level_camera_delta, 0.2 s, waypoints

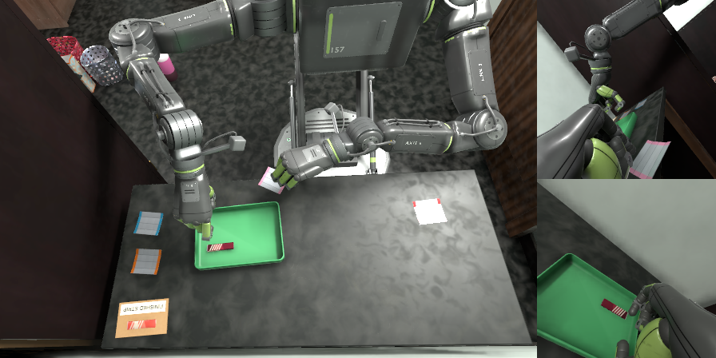R -186 673 242, 1 100 0, 1 0 -100, 22, tips 16 21 106, 17 73 107, 6 44 74, -10 40 66, -21 39 60. L -38 698 348, -56 81 -19, 76 59 26, 0, tips 21 -44 80, 18 -48 125, 6 -43 74, -10 -40 67, -22 -39 60. Base. Camera 1512, -8 89 45, 100 9 0

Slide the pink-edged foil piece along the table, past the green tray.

R500500500500500500501t500500500i500499500m500500500r500500500l500500500 L499503500500500500500t500499500i500500500m500500500r500500500l500500500 B500500500
